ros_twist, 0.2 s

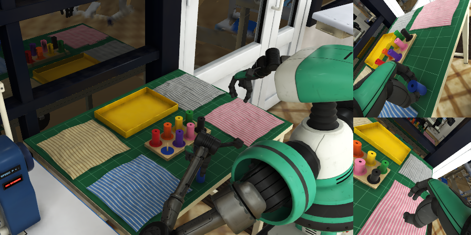R 511 -262 950, -1 0 -100, 100 1 -1, 38, tips 15 20 124, 24 73 125, 7 73 125, -10 41 66, -22 39 60. L 392 69 852, -1 0 -100, -82 57 1, 23, tips 15 -27 124, 24 -65 126, 6 -65 125, -10 -40 59, -21 -40 54. Base. Camera -272 853 1764, 58 -58 -57, -68 -73 4

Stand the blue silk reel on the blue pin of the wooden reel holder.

right_twist: {linear: {x: 0.000, y: 0.000, z: 0.000}, angular: {x: 0.00, y: 0.00, z: 0.00}}
right_gripper: {position: 0.039}
right_thumb: {thumb_x: 0.000, thumb_y: 0.000, thumb_z: 0.000}
right_index: {index_x: 0.000, index_y: 0.000, index_z: 0.000}
right_middle: {middle_x: 0.000, middle_y: 0.000, middle_z: 0.000}
right_ring: {ring_x: 0.000, ring_y: 0.000, ring_z: 0.000}
right_little: {little_x: 0.000, little_y: 0.000, little_z: 0.000}
left_twist: {linear: {x: 0.002, y: -0.002, z: 0.057}, angular: {x: 0.00, y: 0.00, z: 0.00}}
left_gripper: {position: 0.008}
left_thumb: {thumb_x: 0.000, thumb_y: 0.000, thumb_z: 0.000}
left_index: {index_x: 0.000, index_y: 0.000, index_z: 0.000}
left_middle: {middle_x: 0.000, middle_y: 0.000, middle_z: 0.000}
left_ring: {ring_x: 0.000, ring_y: 0.000, ring_z: 0.000}
left_little: {little_x: -0.002, little_y: -0.004, little_z: -0.006}
cmd_vel: {linear: {x: 0.000, y: 0.000}, angular: {z: 0.00}}
